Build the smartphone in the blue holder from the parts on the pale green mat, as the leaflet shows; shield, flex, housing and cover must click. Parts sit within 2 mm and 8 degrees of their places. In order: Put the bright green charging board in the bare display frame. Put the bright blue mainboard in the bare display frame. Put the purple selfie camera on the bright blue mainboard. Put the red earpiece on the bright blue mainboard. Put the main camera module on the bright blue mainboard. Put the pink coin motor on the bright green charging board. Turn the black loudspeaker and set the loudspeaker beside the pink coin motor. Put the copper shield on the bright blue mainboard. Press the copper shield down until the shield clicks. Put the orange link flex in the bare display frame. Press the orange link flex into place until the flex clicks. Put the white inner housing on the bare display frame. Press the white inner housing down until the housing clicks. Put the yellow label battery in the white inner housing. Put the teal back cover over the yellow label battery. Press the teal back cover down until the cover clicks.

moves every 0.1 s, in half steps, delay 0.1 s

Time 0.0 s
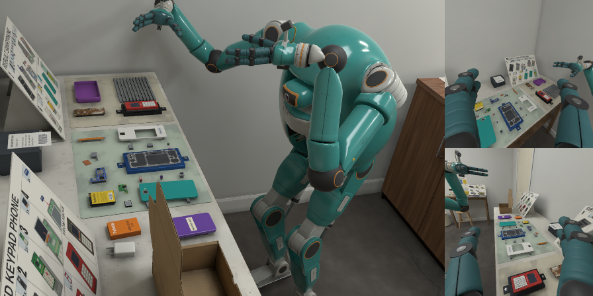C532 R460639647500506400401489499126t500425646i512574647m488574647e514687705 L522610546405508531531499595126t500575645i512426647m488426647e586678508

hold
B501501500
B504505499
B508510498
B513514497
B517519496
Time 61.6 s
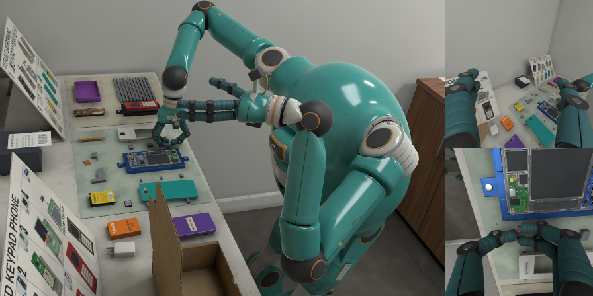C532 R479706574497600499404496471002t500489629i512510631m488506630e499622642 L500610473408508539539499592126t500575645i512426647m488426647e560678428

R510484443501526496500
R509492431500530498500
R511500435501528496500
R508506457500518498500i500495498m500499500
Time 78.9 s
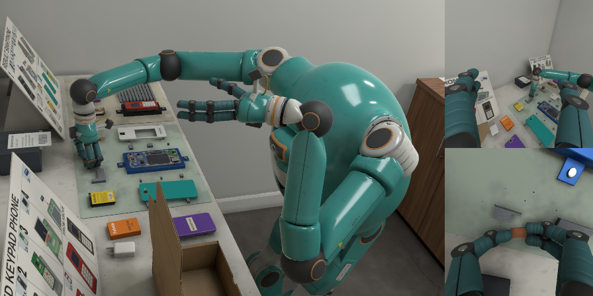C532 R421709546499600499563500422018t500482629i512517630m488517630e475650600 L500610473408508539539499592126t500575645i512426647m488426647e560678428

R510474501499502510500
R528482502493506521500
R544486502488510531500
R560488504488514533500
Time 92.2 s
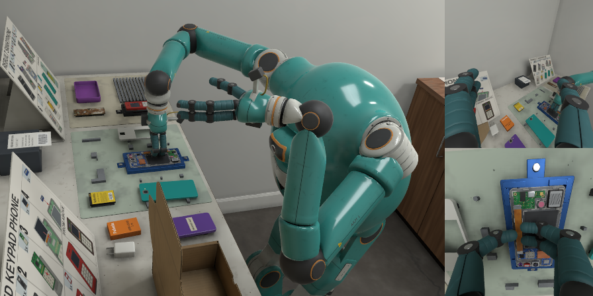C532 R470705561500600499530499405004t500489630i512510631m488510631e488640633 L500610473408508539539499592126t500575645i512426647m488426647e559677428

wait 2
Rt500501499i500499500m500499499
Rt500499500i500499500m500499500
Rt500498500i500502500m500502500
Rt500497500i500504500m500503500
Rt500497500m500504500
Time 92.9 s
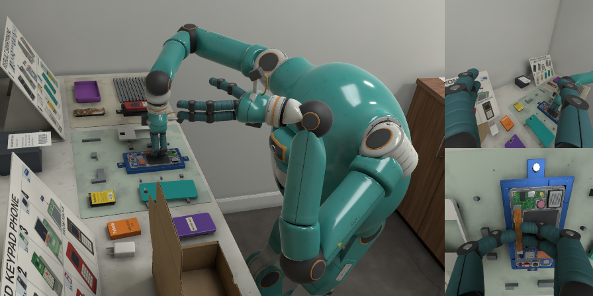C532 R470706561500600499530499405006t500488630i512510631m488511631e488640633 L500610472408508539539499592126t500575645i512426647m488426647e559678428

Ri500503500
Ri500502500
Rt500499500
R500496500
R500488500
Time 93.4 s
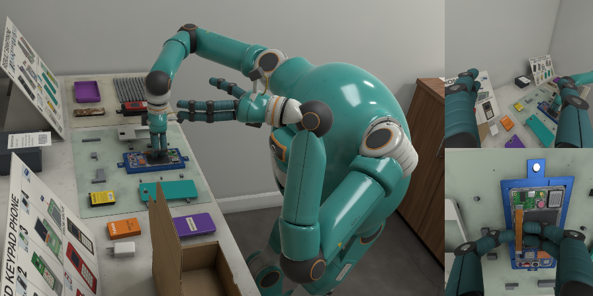C532 R470706561500600499530499405012t500485629i512514631m488514631e488640633 L500610473408508539539499592126t500575645i512426647m488426647e559678428

R500484500i500500499
R500484500
R500490500
R500496500
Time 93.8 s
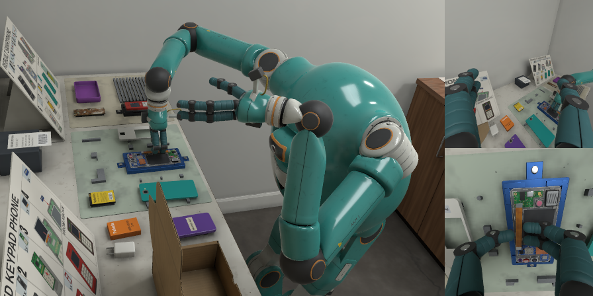C532 R470703561500600499530499405012t500485630i512514631m488514631e489639633 L500610473408508539539499592126t500575645i512426647m488426647e559678428

hold
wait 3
R500492500t500499500i500501500m500501500
R500486500500496500500
R500486500500480500500
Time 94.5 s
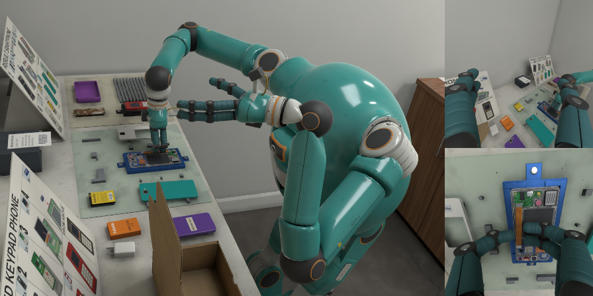C532 R470701561500600499530499405013t500485630i512514630m488514631e489638634 L500610473408508539539499592126t500575645i512426647m488426647e559678428

R498488500500462502500t500499500
R498492500500440502500
R498496500500420502500
R498498500502408502500
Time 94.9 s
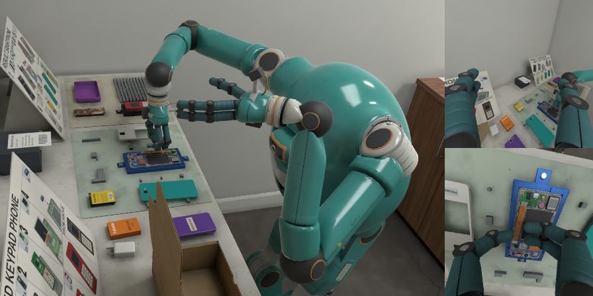C532 R470699561499600499555500417015t500484630i512515630m488515631e489637634 L500610473408508539539499592126t500575645i512426647m488426647e559678428

R496498499502406502500
R498500498500404502500
R498502500500404502500e502494500
R498500500502404502500
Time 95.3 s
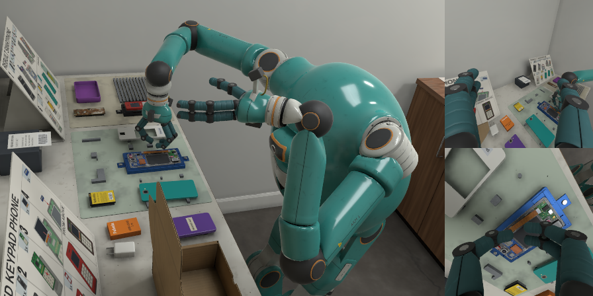C532 R469699561497600498596502472015t500483630i512515630m488515631e489637634 L500610472408508539539499592126t500575645i512426647m488426647e559678428

R496500499502406502500
R496502499502404500500
R498502500502404500500
R498502500502404500500
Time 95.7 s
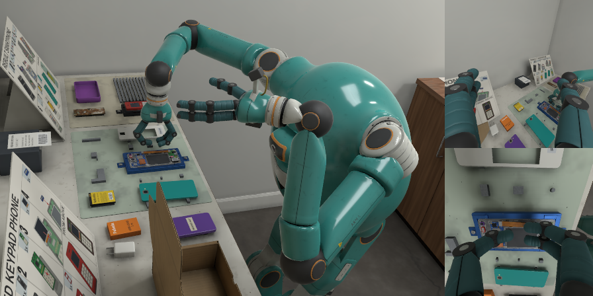C532 R468699560497600498590504543015t500483630i512515630m488515631e489637634 L500610473408508539539499592126t500575645i512426647m488426647e560678428

R498502500502404498500
R498504500502404498500
R496506499502406500500e498498498
R496510499500418500500
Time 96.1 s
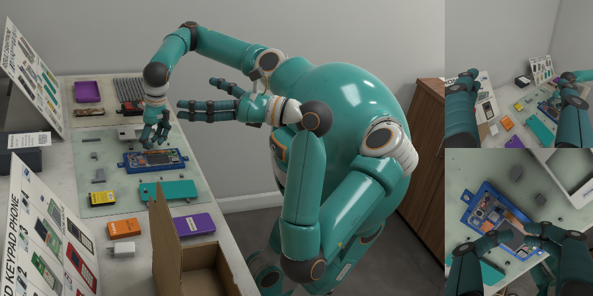C532 R468699560499600498539502592015t500483630i512515630m488515631e489638633 L500610473408508539539499592126t500575645i512426647m488426647e560678428

R498512500500438500500
R500514500500462500500
R500510498500482500500
hold
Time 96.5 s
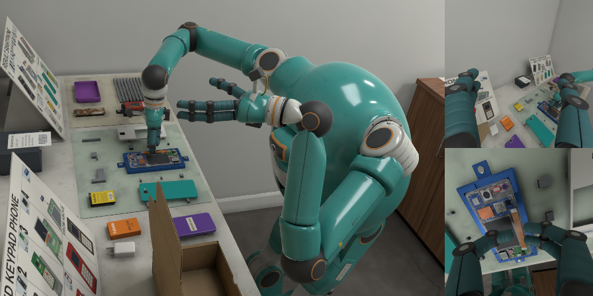C532 R467702560499600498492502600015t500483630i512515630m488515631e488639633 L500610473408508539539499592126t500575645i512426647m488426647e560678428

R500502500
R500500502500500500500
hold
R500500500
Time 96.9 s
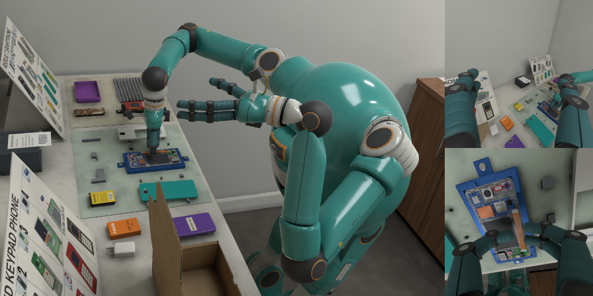C532 R467702560499600498490502599015t500483630i512515630m488515631e488639633 L500610473408508539539499592126t500575645i512426647m488426647e560678428

hold
hold
R500508500
R500514500
R500514500
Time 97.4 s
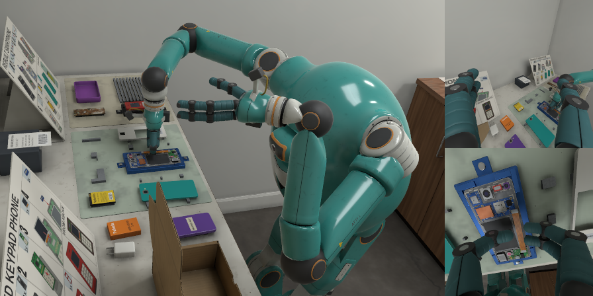C532 R467704560499600498490502599015t500483630i512515630m488515631e488639633 L500610473408508539539499592126t500575645i512426647m488426647e560678428

R500510500
hold
R500502500
hold
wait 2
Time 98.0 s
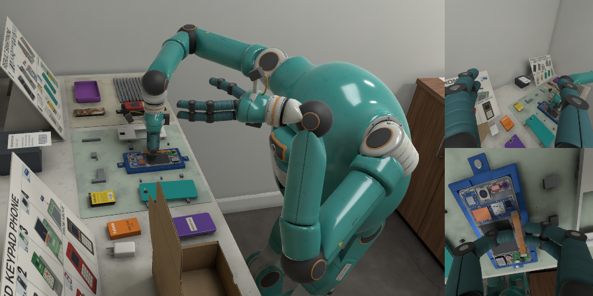C532 R467705560500600498490502599015t500483630i512515630m488515631e488640633 L500610473408508539539499592126t500575645i512426647m488426647e560678428

Rt500505500i500495500m500494500
hold
Rt500505500i500495500
Rt500504500i500495500m500494499
Rt500503500i500495500m500499499
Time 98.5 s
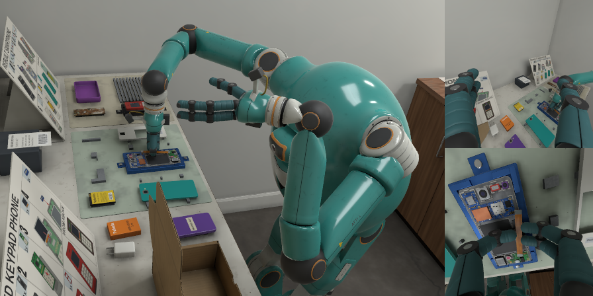C532 R467705560499600498490502599005t500488630i512510631m488510631e488640633 L500610473408508539539499592126t500575645i512426647m488426647e560678428

Rt500499499i500500499m500499499
Rt500501498i500499498m500498498
hold
Rt500502499i500498499m500497499
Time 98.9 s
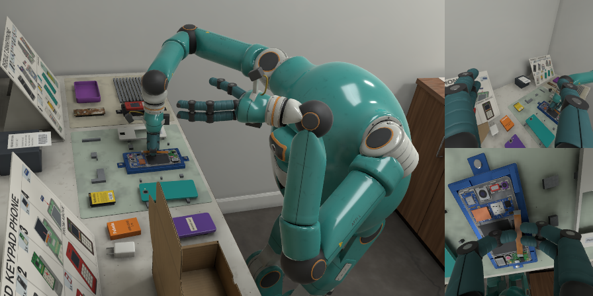C532 R467705560499600498490502599004t500488629i512510630m488510631e488640633 L500610473408508539539499592126t500575645i512426647m488426647e560678428

hold
hold
R500490498
R500482498500498500500
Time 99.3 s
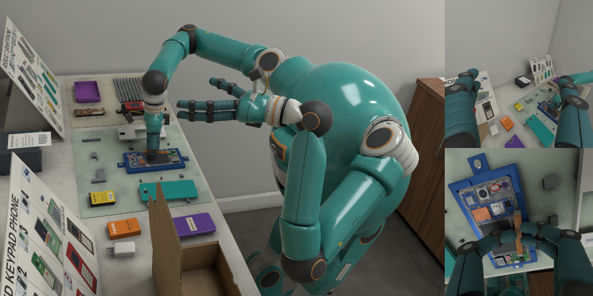C532 R467705560500600498490502599004t500488629i512510630m488509631e488640633 L500610473408508539539499592126t500575645i512426647m488426647e560678428

R500480500500492500500
R500488500500484500500
R500496500500478500500
R500504500500476500500
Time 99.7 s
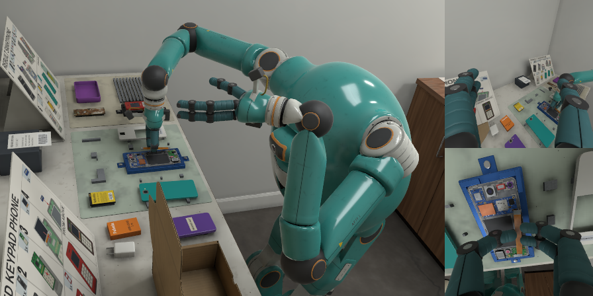C532 R467702560499600498481502598004t500488630i512510630m488509631e488639633 L500610473408508539539499592126t500575645i512426647m488426647e560678428

R500508500500482500500
R500510500
R500506500500498502500
hold
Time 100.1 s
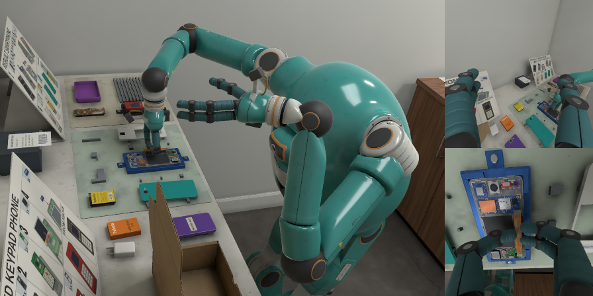C532 R467703560499600498471502596004t500488630i512510630m488509631e488640633 L500610473408508539539499592126t500575645i512426647m488426647e560678428

R500500500
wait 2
R500504500500498498500
R500508500501498496500
R500510500
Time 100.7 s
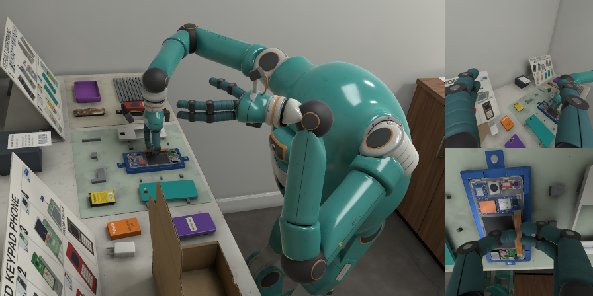C532 R467704560499600498470502595004t500488630i512510630m488509631e488640633 L500610473408508539539499592126t500575645i512426647m488426647e560678428

R500508500
hold
hold
hold
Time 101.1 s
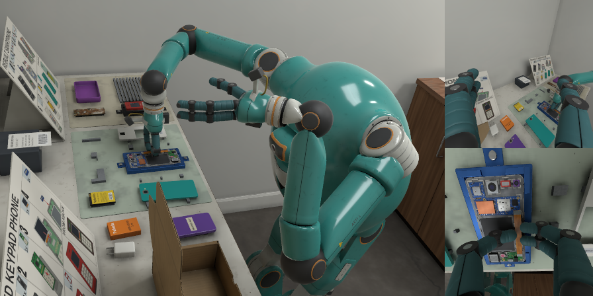C532 R467705560500600498470502595004t500488630i512510630m488509631e488641633 L500610473408508539539499592126t500575645i512426647m488426647e560678428

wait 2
Rt500501499i500499500m500499499
Rt500500499i500499500m500499500
Rt500498500i500502500m500502500
Rt500497500i500503500m500503500
Ri500504500m500504500
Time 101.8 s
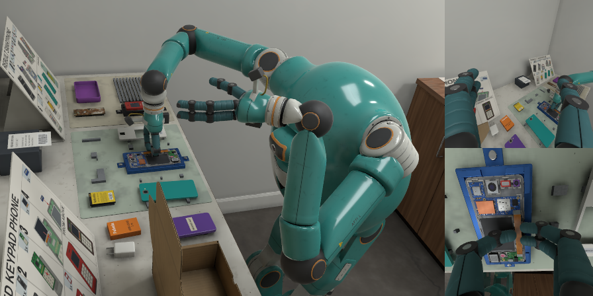C532 R467705560500600498470502595006t500487629i512510631m488510631e488641633 L500610473408508539539499592126t500575645i512426647m488426647e560678428

Rt500498500m500504500
hold
hold
R500496500
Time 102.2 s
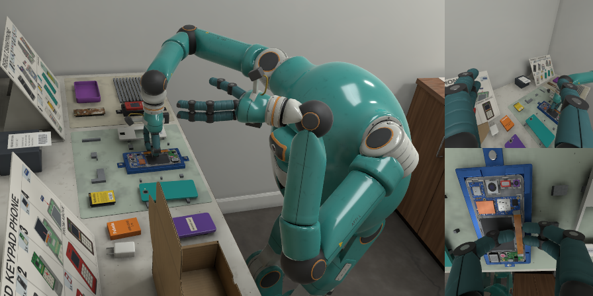C532 R467705560500600498470502595012t500485629i512513631m488514631e488641633 L500610473408508539539499592126t500575645i512426647m488426647e560678428

R500488500
R500484500
R500484500
R500488500
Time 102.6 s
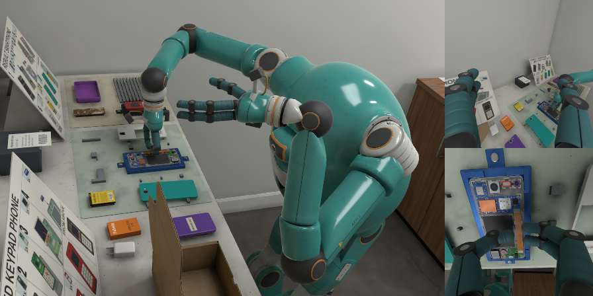C532 R468703560500600498470502595012t500485629i512514631m488514631e488640633 L500610473408508539539499592126t500575645i512426647m488426647e560678428

hold
hold
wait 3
R502504516510500501500
R504510529516500504500
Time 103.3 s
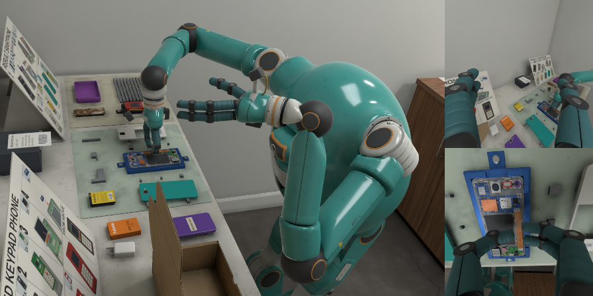C532 R468702560500600498470502595012t500485629i512514631m488514631e488639633 L500610473408508539539499592126t500575645i512426647m488426647e560678428

R505512521510502503500
R503514508
R500516502502500500500
R500520500
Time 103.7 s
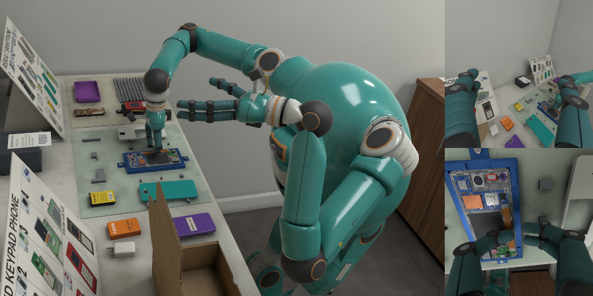C532 R468704564499600506471494596012t500485629i512514631m488514631e488639633 L500610473408508539539499592126t500575645i512426647m488426647e560678428

R500522500
R500526502
R499526504t500497505
R499524506
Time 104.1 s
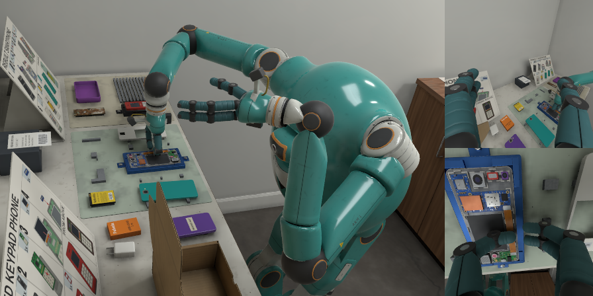C532 R468707564498600505470494595009t500488625i512514631m488514631e488641633 L500610472408507539539499592126t500575645i512426647m488426647e560678428

Rt500495508
Rt500494509
Rt500493510
Rt500492511
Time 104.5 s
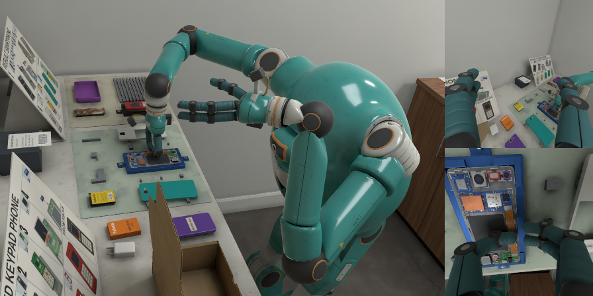C532 R469707563498600505470495595008t500489624i512514631m488514631e488641633 L500611472408507539539499592126t500575645i512426647m488426647e560678428

Rt500491512
Rt500490512
R499520508t500485512i500504500m500503499
R499504508t500483512
